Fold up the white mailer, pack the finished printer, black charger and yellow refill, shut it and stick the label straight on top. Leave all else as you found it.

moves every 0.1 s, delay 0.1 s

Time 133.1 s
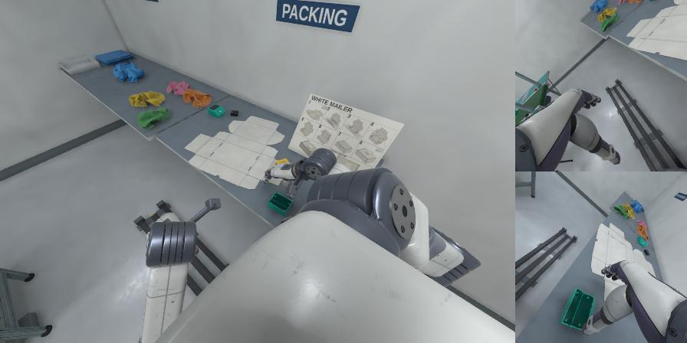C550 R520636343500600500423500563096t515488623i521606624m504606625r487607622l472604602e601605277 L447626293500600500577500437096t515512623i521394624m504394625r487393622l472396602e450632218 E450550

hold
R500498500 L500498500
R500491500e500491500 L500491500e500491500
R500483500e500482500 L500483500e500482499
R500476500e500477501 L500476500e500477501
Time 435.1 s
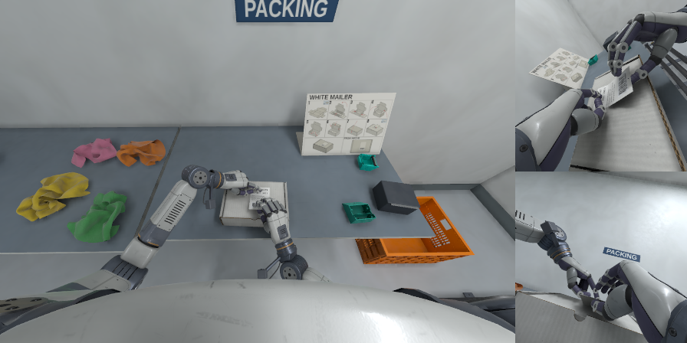C553 R503642317449532580505408540019t514528624i521562625m504562625r488563621l472565609e590629222 L487653337521598507408522466000t532422594i530389621m505460564r490462559l478463554e415628259 E500553

R500499489
R499498488t503504500
R499498488 Li496509503
R499499489
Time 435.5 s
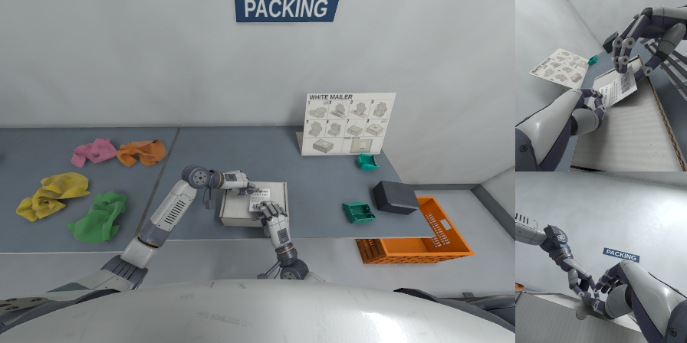C553 R503642314449532580505408540018t513529625i521562625m504562625r488563621l472565609e591628220 L487653337521598507408522467000t532422594i531390621m505460564r490462559l478463554e415628259 E500553

R499498487t505503499
R498494482
R499492479 Li496508503
R500495487t499500500
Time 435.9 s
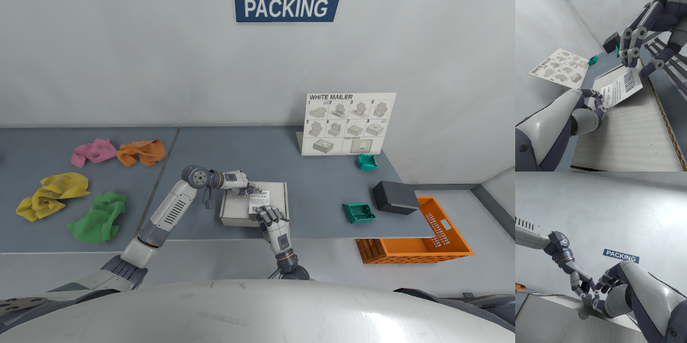C553 R502640307449532580505408540015t517532624i521562625m504562625r488563621l472565609e592626215 L487653337521598507408522467000t532422594i529390621m505460564r490462559l478463554e415628260 E500553

R500499497
R500500502t498499500 Li498509503
hold
hold
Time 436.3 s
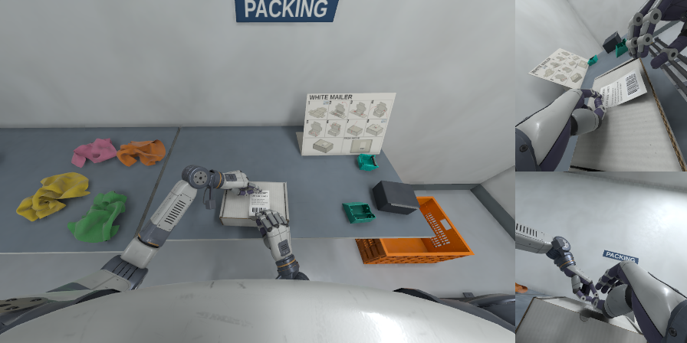C553 R502639305449532580505409540016t516531624i521562625m504562625r488563621l472565609e592626214 L487653337521598507408522467000t532422594i529389621m505460564r490462559l478463554e415628259 E500553

Li498510503
hold
R500501503
hold
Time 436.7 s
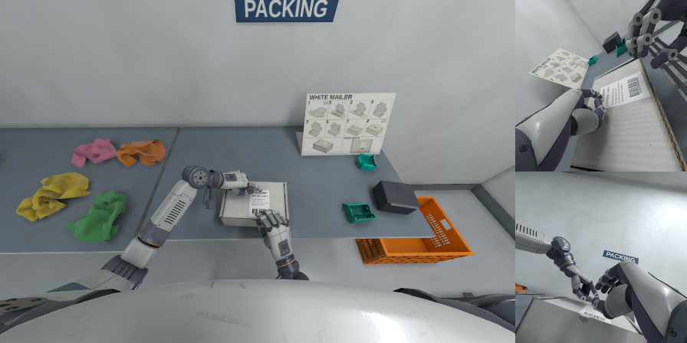C553 R502639305449532580505408540016t516531624i521562625m504562625r488563621l472565609e592626214 L487653337521598507408522467000t532422594i529390621m505460564r490462559l478463554e415628259 E500553

hold
hold
R514494498500497500500t499488500i500513500m500513500r500510500l500511500 L498498501
R528487495500493500500t499476500i500523500m500520500r500524500l499523500e541480507 L498491499i498510503
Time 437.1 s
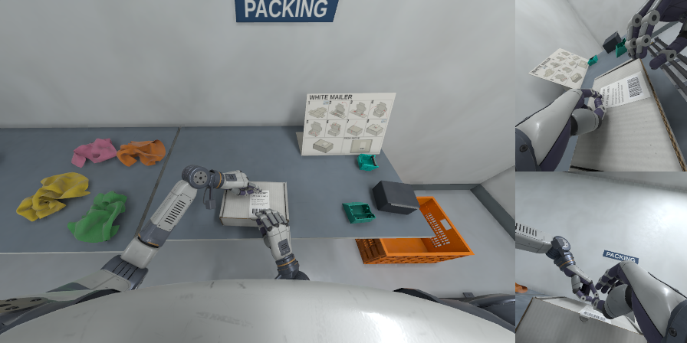C553 R503639306449532580505409540017t516531624i521562625m504563625r488563621l472565609e595625215 L487652337521598507408522466000t532422594i529390621m505460564r490462559l478463554e415628260 E500553

R538484494500491501500t500467500i500531501m500534500r500534500l498527498e552471511 L499493489
R541485496499492502500t500468499i500529500m500528501r500529501l499523496e550467513 L500499479i500502501
R542486498499492502500m500522500r500517500l501514495 L499507482i501493498
R541488500498493502500i500509499r500509499l502508496 L499512493i501496499
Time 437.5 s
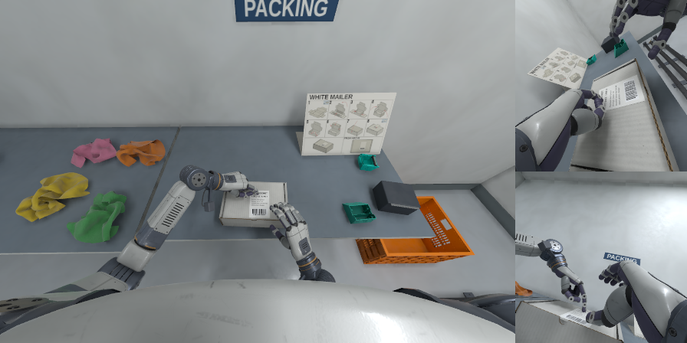C553 R520632303438532572501409541094t515492624i521601626m504600626r488600622l471597606e616611220 L486651331518598507408520466000t532422594i527397624m505460564r490462559l478463554e413628255 E500553

R542490503497493503500i500503499l501506497 L500511499i502496499
R543492505497494503500i500502499l500503499 L500507500i502496498
R543492507497494504500l500502499 L501499500i502496499
R543493507496495504500 L502492498i502497499
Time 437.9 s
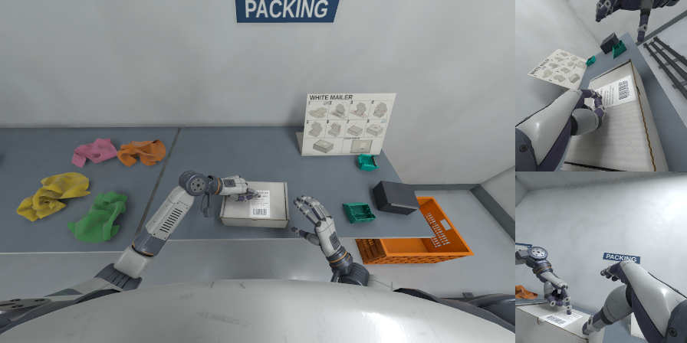C553 R536628304431532565500411545096t515489623i521601626m504604626r488604621l472603603e631594227 L486653331520598507408521466000t532422594i528390621m505460564r490462559l478463554e413628254 E500553

R542494508496495504500 L501493489
R538495507497496503500 L499499479i500501500
R523496505498498502500 L498508482i499502500
R508499502 L499512493
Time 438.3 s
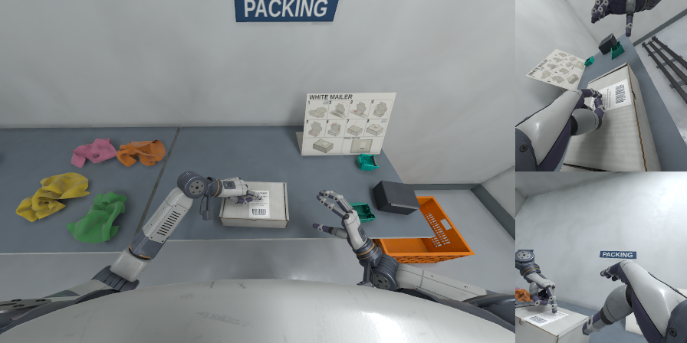C553 R552626307425532558501413549096t515489623i521600626m504604626r488604621l472603603e638580232 L486651325518598507408519466000t532422594i530389621m505460564r490462559l478463554e410628250 E500553

L500510500
R500501501500500500500 L500504501
L500497500
L501490498e502501502
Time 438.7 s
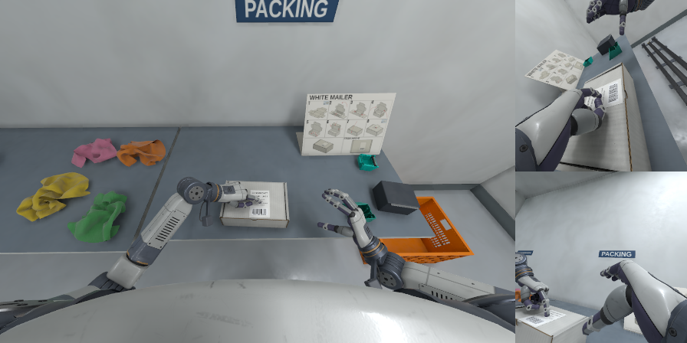C553 R553626307425532558501413550096t515489623i521600626m504604626r488604621l472603603e638580232 L486653324519598507408520466000t532422594i529388620m505460564r490462559l478463554e411628249 E500553

L500492489i500502502e500501493
L499498479i500501501
L499508483
L499512493
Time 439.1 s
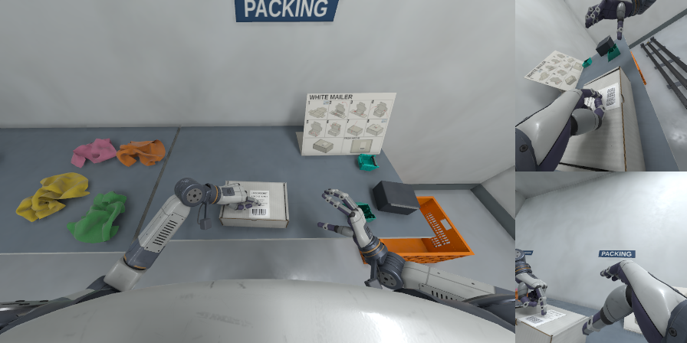C553 R553626307425532558501413550096t515489623i521600626m504604626r488604621l472603603e638580232 L486652318518598507408519466000t532422594i529391622m505460564r490462559l478463554e410628245 E500553

L500510500
L500505501i500501500
L500497500
L500491498
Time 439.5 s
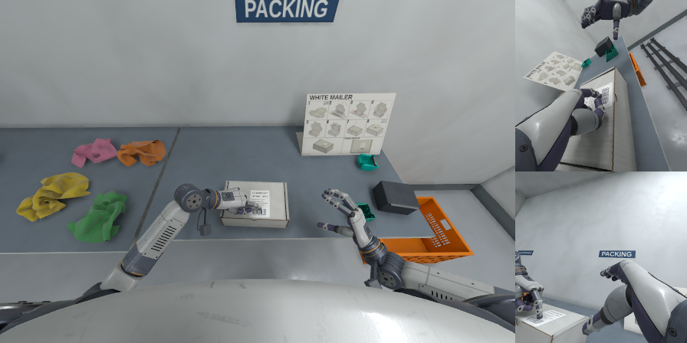C553 R553626307425532558501413550096t515489623i521600626m504604626r488604621l472603603e638580232 L486653318519598507408520466000t532422594i529389621m505460564r490462559l478463554e409628244 E500553

L500492490i500502501
L500498481i500500501
L499507484
L499513493
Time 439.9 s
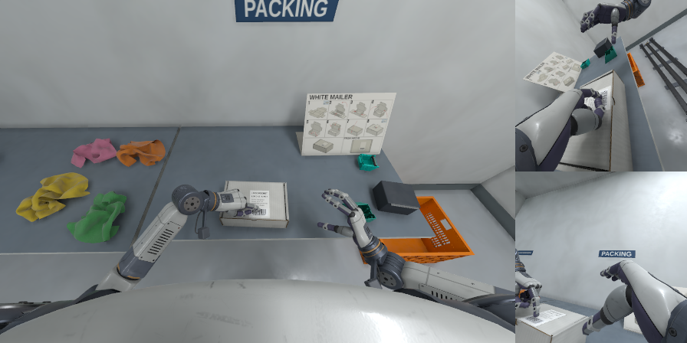C553 R553626307425532558501413550096t515489623i521600626m504604626r488604621l472603603e638580232 L486652313518598507408519466000t532422594i529390622m505460564r490462559l478463554e408628240 E500553

L500511500
L500506501i500502500
hold
hold
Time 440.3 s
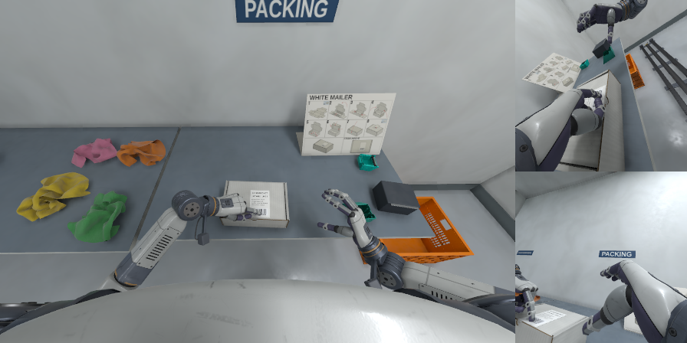C553 R553626307425532558501413550096t515489623i521600626m504604626r488604621l472603603e638580232 L486654313520598507408521466000t532422594i529388621m505460564r490462559l478463554e408628239 E500553

hold
L500504500i500503501
hold
Li499504502
L500505500
L500500500
L500490500i500505502
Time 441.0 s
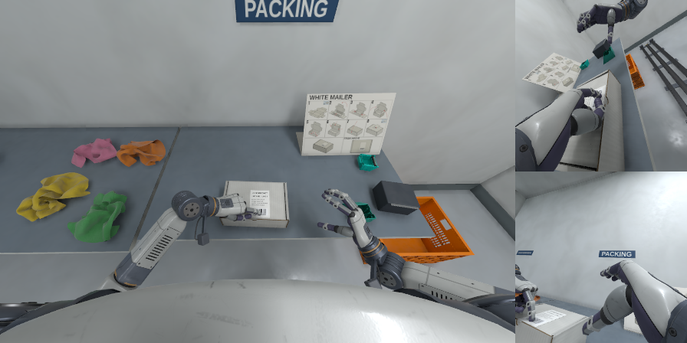C553 R553626307425532558501413550096t515489623i521600626m504604626r488604621l472603603e638580232 L486654313520598507408521466000t532422594i529388621m505460564r490462559l478463554e407628239 E500553

L496479501i500505502e499500507
L490471503500500500500i500501500
L477472503501499498500i500498499
L462477505502498496500
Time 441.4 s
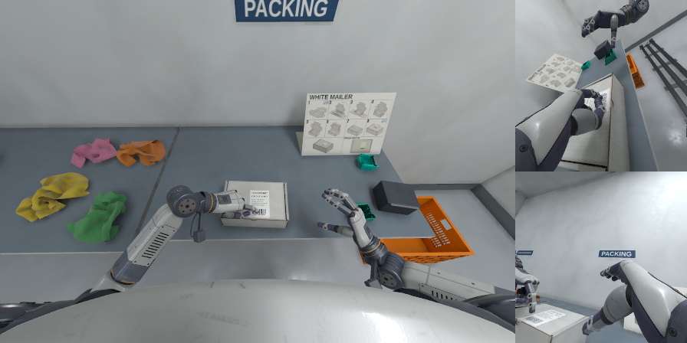C553 R553626307425532558502413550096t515489623i521600626m504604626r488604621l472603603e638580232 L483644313519598507408521466000t532422594i528393622m505460564r490462559l478463554e403626240 E500553

L451482507502497494500e469480484
L448486510502497493500i500499500e472480480
L448490513503497491500e478483480
L450494517504496490500e485488483
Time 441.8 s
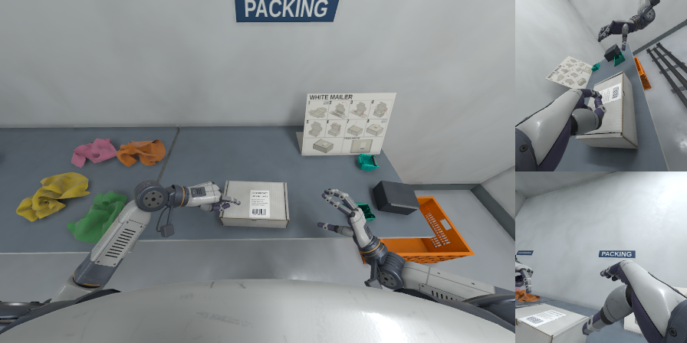C553 R553626307425532558501413550096t515489623i521600626m504604626r488604621l472603603e638580232 L464637316527595511412530463000t532422594i529390621m505460564r490462559l478463554e392618233 E500553

L453497520505496490500e493494488
L457500521505496490500
L469502516504497492500
L485501508
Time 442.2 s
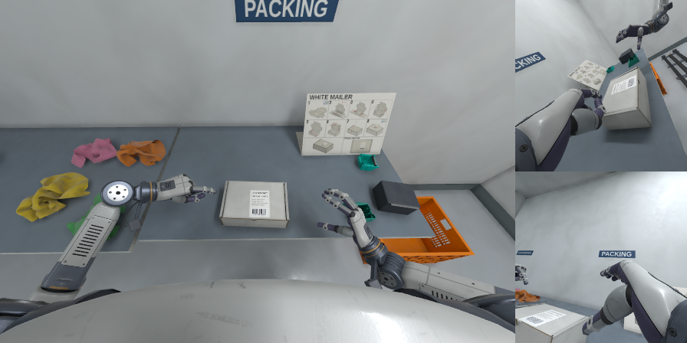C553 R553626307425532558501413550096t515489623i521600626m504604626r488604621l472603603e638580232 L445636324540589520420545461000t532422594i529390621m505460564r490462559l478463554e391616229 E500553

L497500502500500499500
L501500500
hold
hold
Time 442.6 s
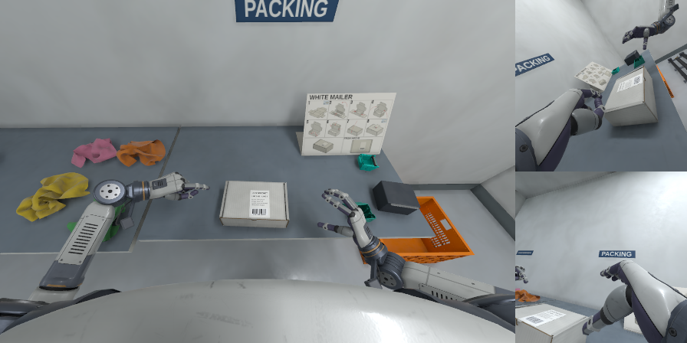C553 R553626307425532558501413550096t515489623i521600626m504604626r488604621l472603603e638580232 L443636325542588521421547461000t532422594i529390621m505460564r490462559l478463554e391617229 E500553

hold
L501500500
hold
L501501501
hold
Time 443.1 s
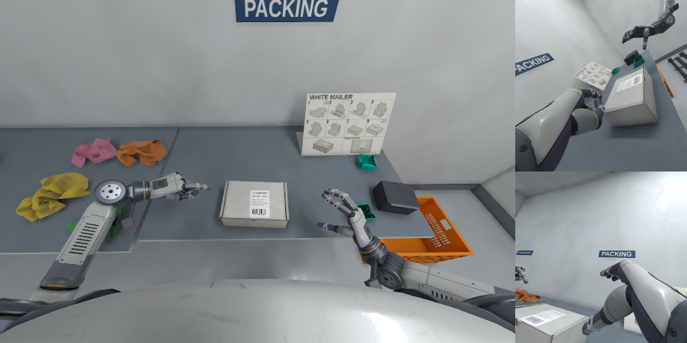C553 R553626307425532558501413550096t515489623i521600626m504604626r488604621l472603603e638580232 L443636325542588521421547461000t532422594i529390621m505460564r490462559l478463554e391617230 E500553

L500500500
hold
hold
Lt500507508i499501500m500501504r500500501
Lt497527524i496502502m500500522r500505510l501502503
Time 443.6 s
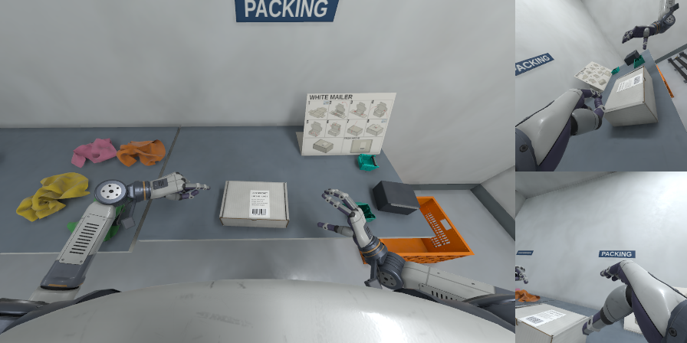C553 R553626307425532558501413550096t515489623i521600626m504604626r488604621l472603603e638580232 L443636325542588521421547461000t533423596i528390622m505460565r490462559l478463554e391617230 E500553

Lt490564532i494504503m499474553r499491546l502502527
Lt487576522i494505503m499441555r497455562l498480550
Lt487558508i496503501m499442537r498429549l493440546
Lt490535496m499462510r498438519l492433522
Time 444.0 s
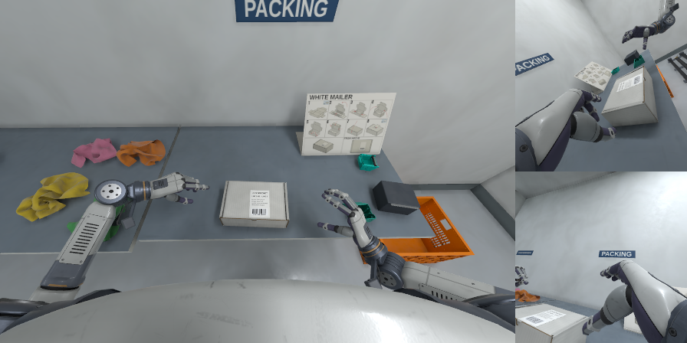C553 R553626307425532558501413550096t515489623i521600626m504604626r488604621l472603603e638580232 L443636325542588521421547461084t519500626i521395624m504408626r488413624l474429609e391617230 E500553

Lt494517496m500481500l497455500
Lm500489499r500489498l500483495
Lt499504499l501495498
Lm500497500l500497498
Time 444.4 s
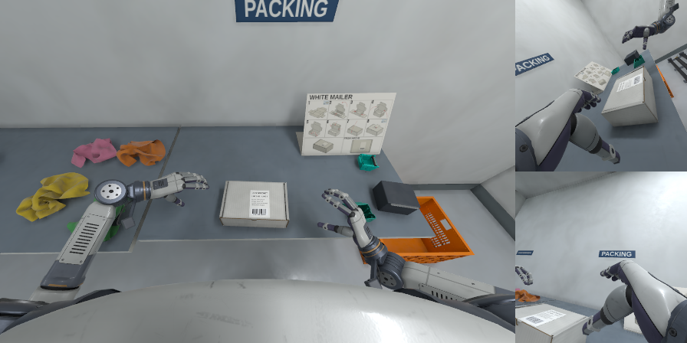C553 R553626307425532558501413550096t515489623i521600626m504604626r488604621l472603603e638580232 L443636325542588521421547461096t515512623i521394624m504395625r487394622l472398604e391617230 E500553

Lt501500500l500497498
Lt518492502i501493497m500497500
Lt548462497i502485493m500486497r499492497l499496498
Lt559431480i504472482m500473492r498484493l495492495
